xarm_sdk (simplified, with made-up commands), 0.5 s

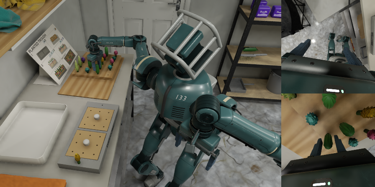R 49 -696 86, 0 0 -100, -98 -21 0, 40. L 319 260 352, 0 0 -100, 0 -100 0, 110. Base. Camera 727 416 960, -54 -53 -66, -71 70 2
right.set_servo_cartesian([48.8, -696.2, 86.4, 179.9, -0.2, -78.0])
right.set_gripper_position(307)
left.set_servo_cartesian([319.5, 259.6, 352.0, 180.0, 0.0, 0.0])
left.set_gripper_position(850)
base.move(0.0, 0.0, 0.0)

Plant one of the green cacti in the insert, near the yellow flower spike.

right.set_servo_cartesian([48.8, -695.3, 80.7, 179.9, -0.2, -78.0])
right.set_gripper_position(0)
left.set_servo_cartesian([319.6, 259.5, 352.1, 180.0, 0.0, 0.0])
base.move(0.1, 0.0, 0.0)
